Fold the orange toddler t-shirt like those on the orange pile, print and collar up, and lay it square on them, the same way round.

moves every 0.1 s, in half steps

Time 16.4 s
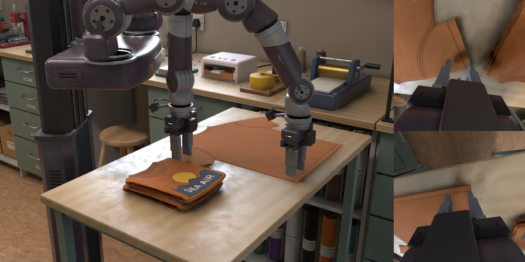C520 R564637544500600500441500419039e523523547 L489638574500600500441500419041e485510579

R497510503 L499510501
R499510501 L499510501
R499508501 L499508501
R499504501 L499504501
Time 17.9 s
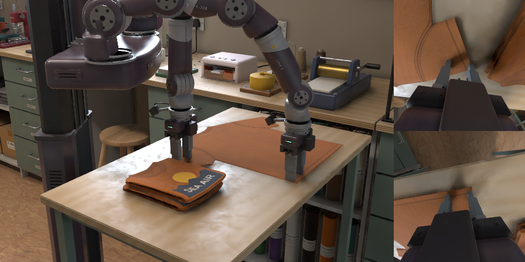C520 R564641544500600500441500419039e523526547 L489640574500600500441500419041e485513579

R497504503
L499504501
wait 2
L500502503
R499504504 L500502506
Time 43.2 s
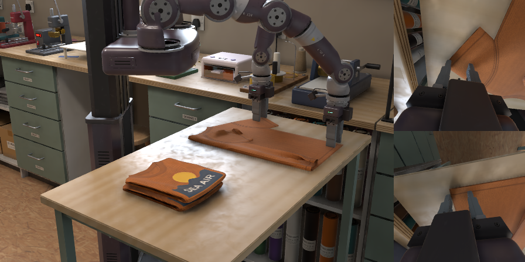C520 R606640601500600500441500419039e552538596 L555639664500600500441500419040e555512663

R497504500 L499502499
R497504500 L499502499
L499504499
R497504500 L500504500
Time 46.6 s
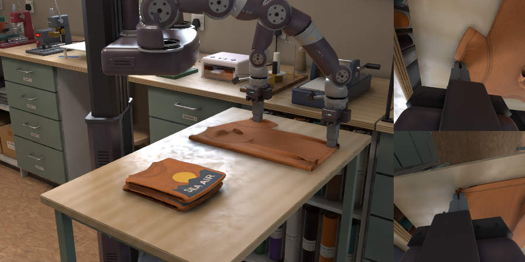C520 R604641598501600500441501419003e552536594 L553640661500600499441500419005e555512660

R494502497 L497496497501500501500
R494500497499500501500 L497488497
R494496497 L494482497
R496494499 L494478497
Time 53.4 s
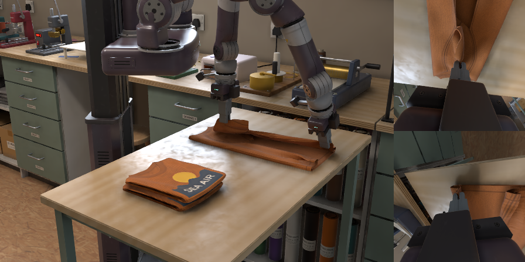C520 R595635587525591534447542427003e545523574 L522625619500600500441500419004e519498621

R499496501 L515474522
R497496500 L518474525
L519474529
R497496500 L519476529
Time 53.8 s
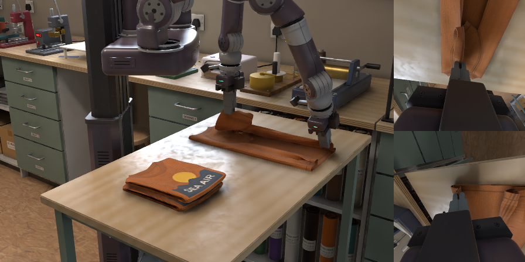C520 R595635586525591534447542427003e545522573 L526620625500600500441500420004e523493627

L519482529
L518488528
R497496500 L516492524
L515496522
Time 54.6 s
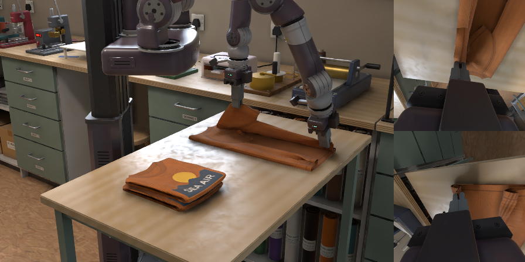C520 R595634586525591534447542427003e545522573 L533618634500600500441500419004e529490636

L504500510
hold
L499498501
hold
hold
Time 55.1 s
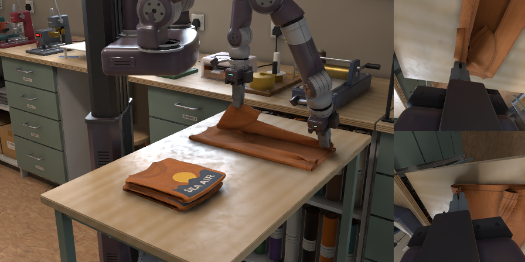C520 R595634586525591534447542427003e545522573 L534618635500600500441500419004e530490636

hold
R497496500 L500502506
L503504508
R497496500 L504506510
R496498499 L504506507500498497500
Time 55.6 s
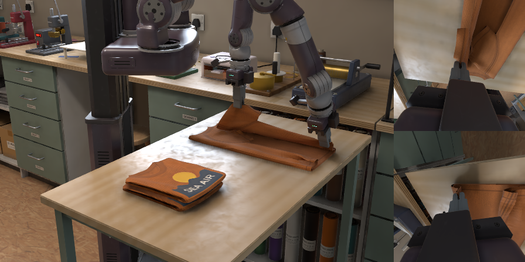C520 R595634586525591534447542427003e544522573 L534619636500600500441500420004e532491637

R496498499 L503506506
R496498499 L500508503
R496498499501498499500 L497508500500500500500
R494498497 L494508497
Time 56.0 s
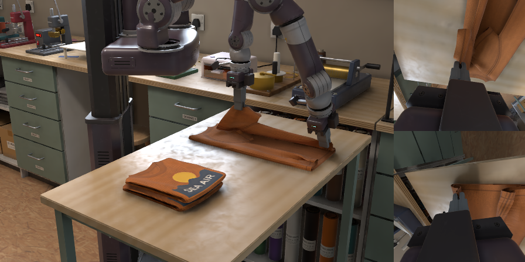C520 R594634585525591534447542427003e544522572 L535621636501600500441501419004e532493637

R494498497 L490506490
R494498497 L483506483
R494498497501500499500 L481506479
R493500496 L480508478
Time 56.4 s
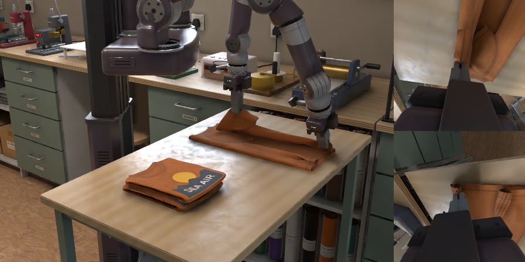C520 R593634584525590535448543427003e544522571 L532622633501600500441501419004e530495633

R496500496501500499500 L481510479
R497500497501500499500 L483512481
R496500499 L483512481
R496500499501500499500 L483512481
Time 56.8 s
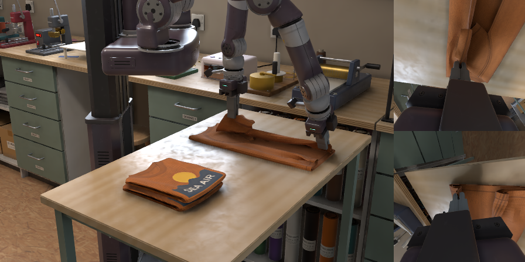C520 R593634583526590536448544427003e543522570 L529625628501600500441501419004e527498628

R496500499 L483512481
R496500499501500499500 L484514482
R496498499 L487514485
R497498497 L487512488
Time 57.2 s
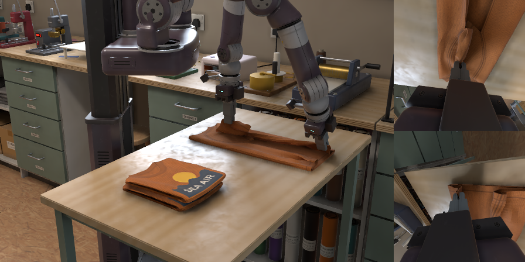C520 R592635583526589537448545428003e543523570 L526628624501600500441501419004e524501623

R497500500501500499500 L488512489
R497500500 L490512490
L491510492
R497498500501500499500 L493510493
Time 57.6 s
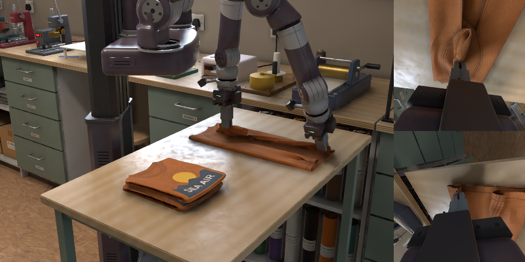C520 R592635582527589538448546428003e542523569 L524631621501600500441501419004e522504621

L494508494
R497498500 L494506497
L494504500
hold
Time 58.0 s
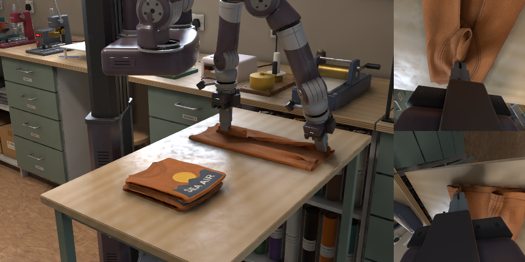C520 R592635582527588538449547428003e542524569 L523633620501600500441501419004e521506620

hold
hold
L497498497
L493498493
R499498501497502500500 L491500492
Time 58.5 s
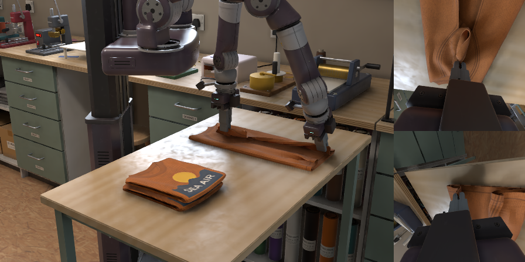C520 R592635582527588538449547428003e542524569 L522633619501600500441501419004e520506619

L491500492499500501500
R497500503497500503500 L491500492
R499500501497500503500 L491500495
R497498500496500502500 L491500495
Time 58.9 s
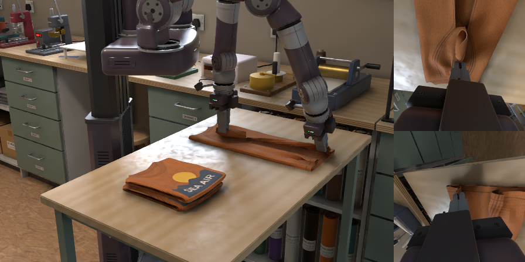C520 R592636582526590536447545428003e543523569 L521634617500600500441500419004e519506618

R497498500494500503510 L491500495500500500510
R497498500494502503500 L491500495500500500509
R496498499494500503512 L494500494500500500508
R494498497493500504500 L494500494
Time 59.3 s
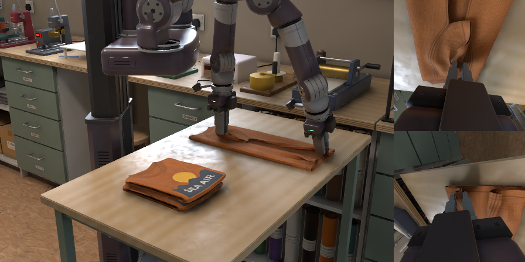C520 R591635581525591532446541426017e543522570 L519634615500600500441500419014e517507617

R493500496492500506504 L494500494500500500507
R491500495492500506500 L493500496
R490500493492500506500 L493500496
R490498493492500509500 L494502494
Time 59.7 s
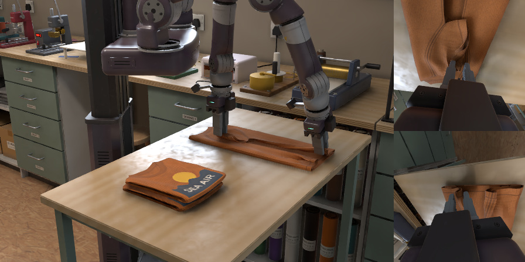C520 R590636579521594527445534424021e545520571 L518634614500600500441500419021e516507616

R493498493490500507500 L493502493
R493500493492500506500 L491500495
R491500495492500506500 L491500495
R491498495492500506500 L491500495
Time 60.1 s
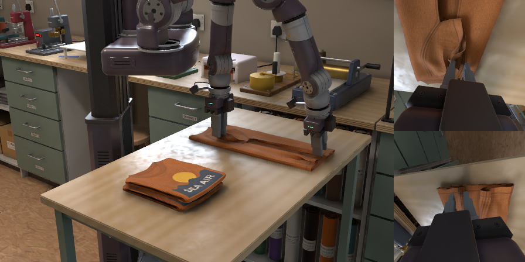C520 R589636577516597521443526422021e546519572 L517635612500600500441500419021e514507615

R491498495492500506500 L491500495
R491498495494500506500 L493498493
R491498495496500504500 L493498493
R493498493 L493498493
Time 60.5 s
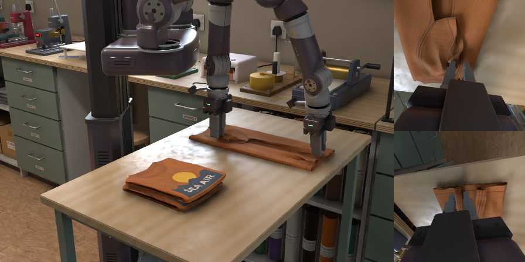C520 R587636576512598516442520421021e547518573 L516635610500600500441500419021e513507614

R491498495496500502500 L491500495
R491496495 L491500495
R493494496499500501500 L493498493
R493494496499500501500 L493498493
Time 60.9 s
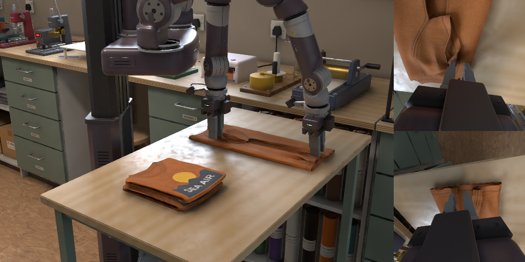C520 R586636574511598515442518420021e547517572 L514635608500600500441500419021e511508613

R496496496 L493498493
R497498497 L494498497
R497498500
hold
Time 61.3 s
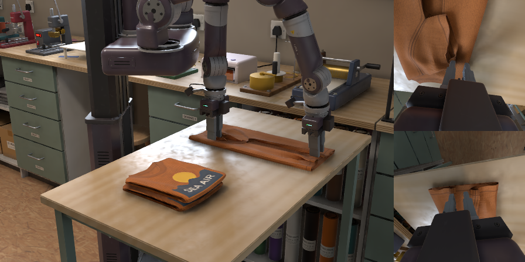C520 R586635573511598514442518420021e547517572 L513635607500600500441500419021e510508612

hold
hold
R497492503499498501500 L499492501500502500500
R496486502499496501500 L499486501500504500500
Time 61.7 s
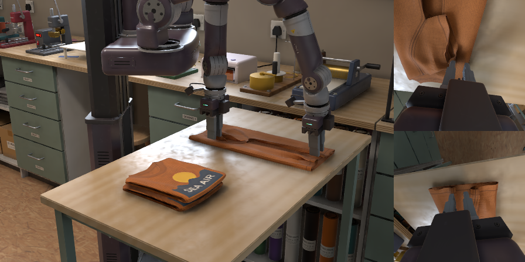C520 R585634573510599514443517420021e547516572 L514634607500600500441500420021e510507612

R497484500497494500500 L500484503500504500500
R497484500497494500500 L502482504500506500500
R497482500497492503500 L503480503500508500500
R497482500497492503503 L504480504500508500503
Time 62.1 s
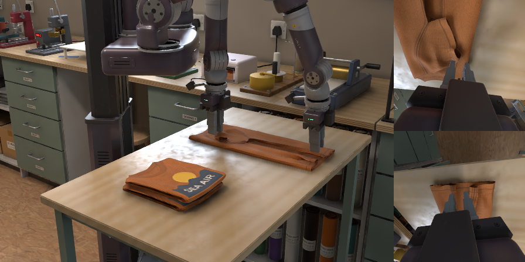C520 R585631573508599513447515416022e547514572 L514630607500600500437500423021e510504614

R496482499499490501500 L506480506500508500500
R494480500499488501500 L507478504499510499500
R496480499496486502500 L509480505500512500500
R496484499496486502500 L510482507500512500500
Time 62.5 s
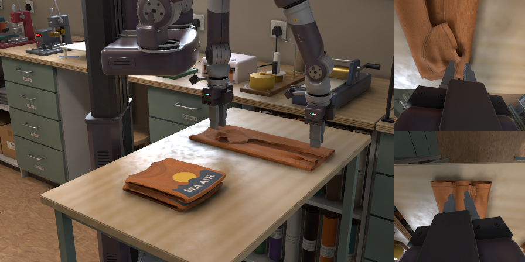C520 R585628572507599512454513412024e546510573 L516626608500600500431500427024e511499616

R494488497497484503500 L512484508500514500500
R494488497497482503503 L514484508500516500503
R496488496496482502500 L519486509500518500500
R494490494496478502504 L522488512500520500500
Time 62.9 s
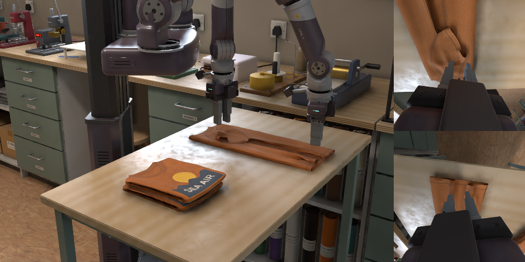C520 R584625571503599510467510406029e546509573 L520623610500600500422500437027e513496618

R491492495496476502500 L526490516500524500500
R493492493496474502500 L532488519500526500504
R491492492496472502500 L537488519500528500500
R490492490494470500504 L539490520500530500500
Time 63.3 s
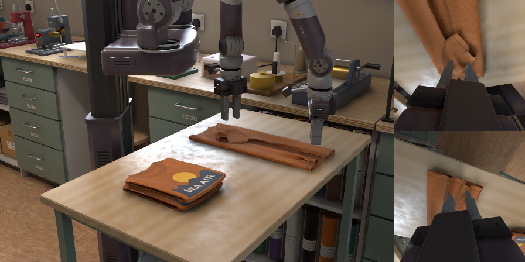C520 R582624569501600507487507401034e545508572 L527621614501600500411500455031e519494622

R490492490494468500500 L542490520500530500500
R491494492494468500500 L543490519501532501504
R491494492497470500500 L543492516501532501500
R491496492497470500504 L543492513500532500500
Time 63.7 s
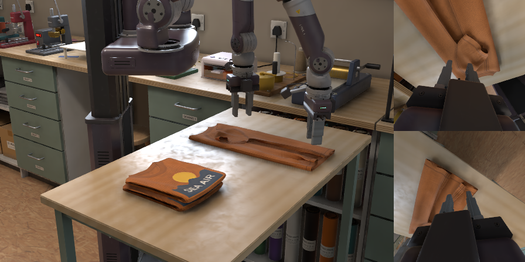C520 R581623567499600505511505401038e545506572 L537619618500600500403500477035e526493627

R491496492497470500500 L538494512500532500500
R491496492497470500500 L536496506499530499503
R493498493497472500500 L534498502499530499500
R494498494497474500500 L533498501500528500500
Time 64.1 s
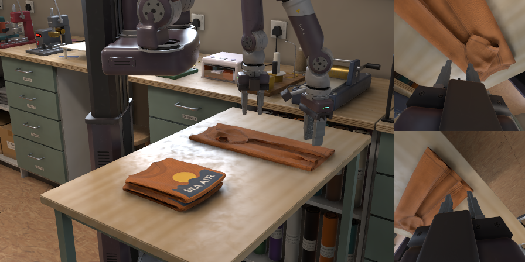C520 R580623565499600503531503405037e544506571 L544619619500600500400500497038e530494631

R494498494499474499500 L534498499500526500500
R494498494499476499504 L534500496501526499503
R496498493499476499500 L535500495501526499500
R496498493499476499504 L534500493499524499500
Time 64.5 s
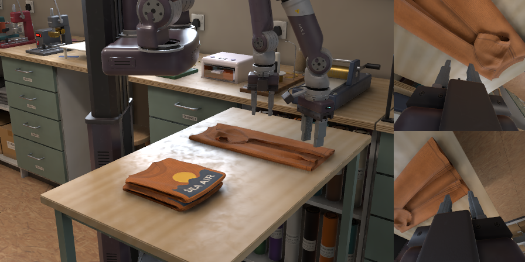C520 R579623563499600502548502412041e544506571 L552619618500600500401500517041e533496633

R494498494497478500500 L534500493499524499500
R494498497497478500500 L532500492500524500500
R494498497499478499500 L531500491500522500500
R496498496499480499500 L532500489499520499503
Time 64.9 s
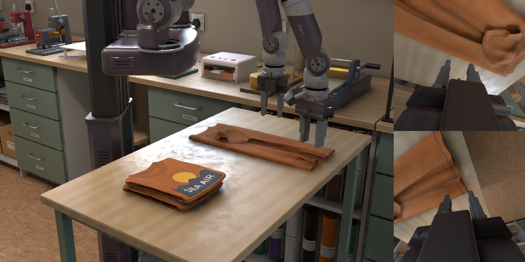C520 R578623562499600501563501422042e543506570 L559620616500600500406500535041e536498634

R496498496500482500500 L531500488499520499500
R494498497500482500503 L528502488500518500500
R496500499499484499500 L525502488501518499500
R497500497499486499500 L524502489500516497500
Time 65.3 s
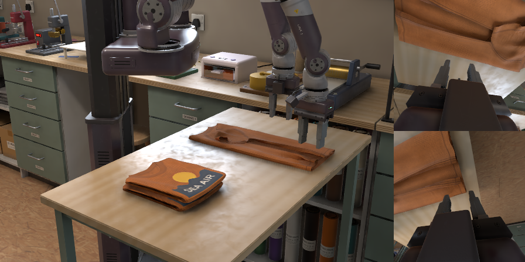C520 R578624560500600500574500432045e543505569 L567620613500600500413500549044e538502634

R497498497499486499500 L522502488499514499500
R496498499500486500500 L521502490500514500503
R496500499499488501500 L518502490500512500500
R499500499499490499500 L514502491499510499500
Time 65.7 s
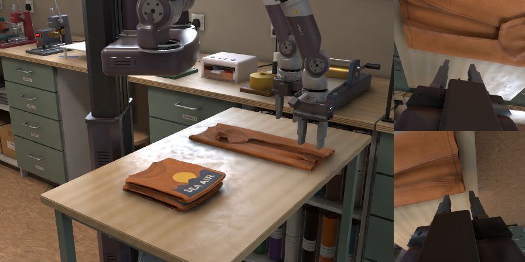C520 R577624560499600500580500440045e543506569 L571621610500600500418500558047e540506634

R499498501 L508500497499506499500
hold
hold
hold
hold
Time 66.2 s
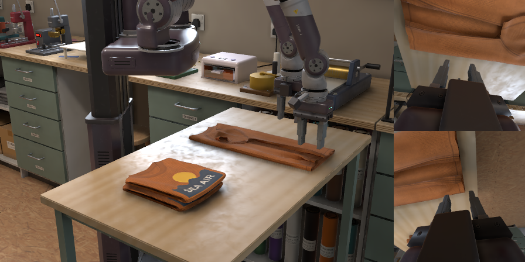C520 R577624560500600500581500441045e543505569 L572621610500600500419500559047e540506634

B500500499
R500498506 L499498504 B500500498
R503498508500498500500 L499498507500498500500 B500501496
R504498510 L499498510 B501501494
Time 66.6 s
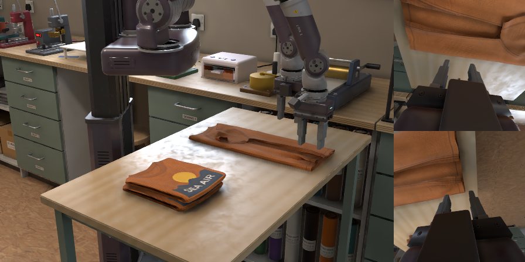C520 R577624560500600500581500441045e543506569 L572621610500600500419500559047e540506633

R505498513500496500500 L500498511500498500500 B501501492
R506498514 L502498513500496500500 B501501491
R507498515500496500500 L500498514500496500500 B500502490
R509496517500494500500 L500498517500494500500 B501502488
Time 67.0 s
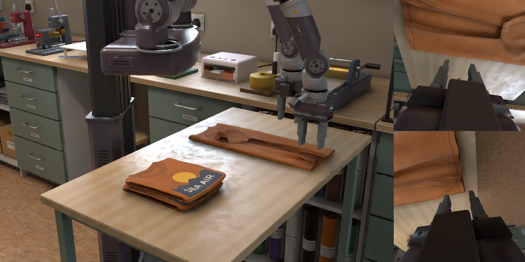C520 R577624560500600500581500441045e542506569 L572622610500600500419500559047e541506633

R509496520500494500500 L501498520500494500500 B501502487
R512498522500494500500 L502498521500494500500 B501503485
R513498524500494500500 L502498521500494500500 B501503484
R513498524500494500500 L502498521500494500500 B501503483
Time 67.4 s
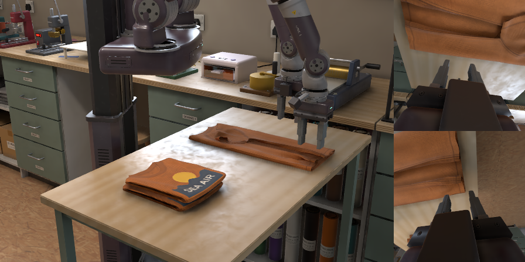C520 R577624560499600500581500441045e541507570 L572621610500600500419500559047e543504633

R515498525499492499500 L502498524500492500500 B501503482
R516498526499492499500 L502498527500492500500 B502503480
R516496529500492500500 L502498527499492499500 B502503479
R518498531500492500500 L502500527500492500500 B501503479
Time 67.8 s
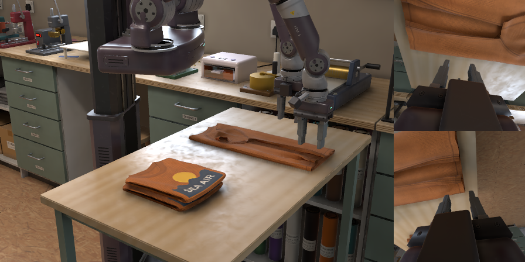C520 R578624560500600499581500441045e540508570 L572622610500600500419500559047e545503632

R518498531500490500500 L502498530500490500500 B501503478
R518498531500490500500 L502498530500490500500 B502504477
R519498532501490499500 L504498531500490500500 B502504476
R521498533501490499500 L504498531500492500500 B502504476
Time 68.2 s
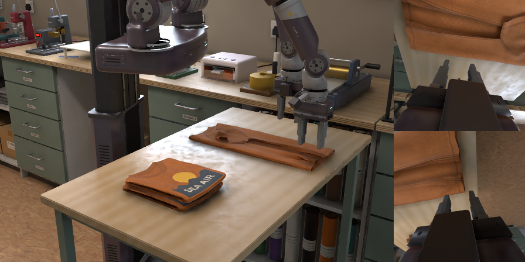C520 R578624560500600500581500441045e538510571 L572621610500600499419500559047e548502631

R519498535500492500500 L504498531500492500500 B502504476
R518498533500492500500 L504498531501490499500 B502504476
R519496532500490500500 L504498531501490499500 B502504476
R521496533500490500500 L502498530500490500500 B502504476
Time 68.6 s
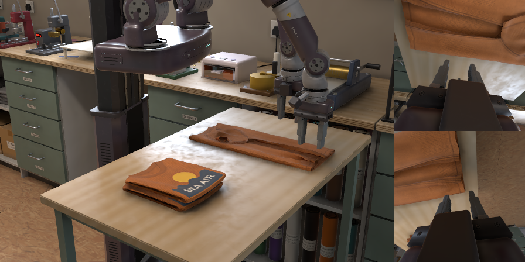C520 R577624560499600499581500441045e536511572 L572621610500600500419500559047e550500629

R521498533500490500500 L501500531500490500500 B501504476
R519498532501490499500 L504500531500490500500 B501503476
R518498531501490499500 L504498531500492500500 B502503476
R518498531500492500500 L502498527500492500500 B502504477
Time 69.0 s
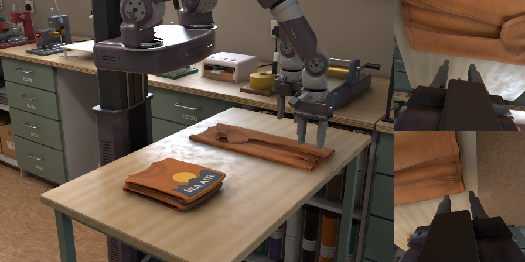C520 R577624559499600500581500441045e534513572 L572621610500600499419501559047e553499627

R518500531500492500500 L504498528500490500500 B502504478
R519498529499492499500 L504498528500490500500 B502504478
R518496528499492499500 L502498527500492500500 B501503479
R515498528500492500500 L501498525500492500500 B501503480
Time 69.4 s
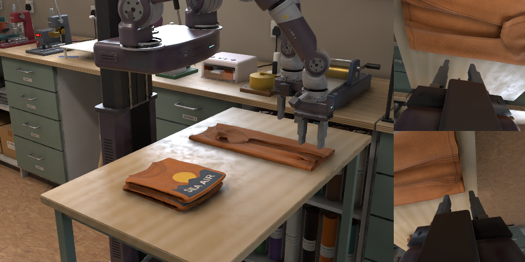C520 R578624560499600499581500441045e533514573 L572621610500600499419500559047e555498626

R513498527501492499500 L502498524501492499500 B501503481
R513498524501492499500 L503498523501494499500 B501503482
R515498522500492500500 L502500521500494500500 B501503483
R513498521500494500500 L502500518500494500500 B502503485
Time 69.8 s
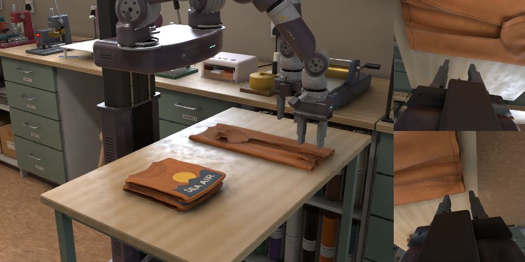C520 R577624560500600499581500441045e531515574 L572621610500600500419500559047e557497624

R510498518500496500500 L502498518500494500500 B501502486
R509498517500496500500 L500498517500496500500 B501502487
R507498515501494499500 L498498514500496500500 B501502489
R506498514 L500498511500496500500 B501501490
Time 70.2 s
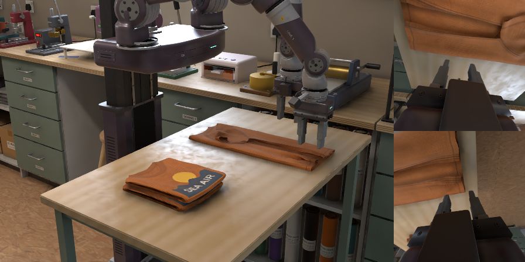C520 R577624560500600500581500441045e530516575 L572621610500600500419500559047e558496623

R506498511500498500500 L502498510500496500500 B500501492
R503498508500498500500 L500498508 B500501494
R502498507500498500500 L499498507500498500500 B501501495
R500498506 B501501496
